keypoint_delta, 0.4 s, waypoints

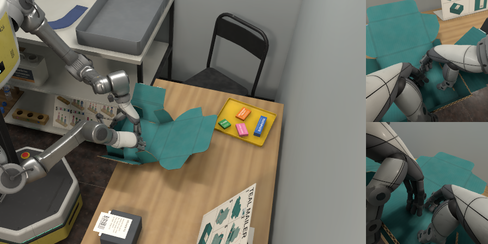R -151 1355 1163, 3 94 34, 100 -6 7, 54, tips 13 16 134, 25 86 136, 6 87 135, -11 87 131. L -192 1331 1204, -42 86 -29, -90 -37 22, 78, tips 11 -5 134, 25 -100 136, 7 -100 135, -11 -100 131. Base. Camera 2137, 4 72 70, 100 -5 0

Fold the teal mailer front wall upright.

R497489494494501501505500502t499494500i500501500m500501500r499499500 L502516500511504497484495504t501495501i500500500m500501500r500500500 B500500500
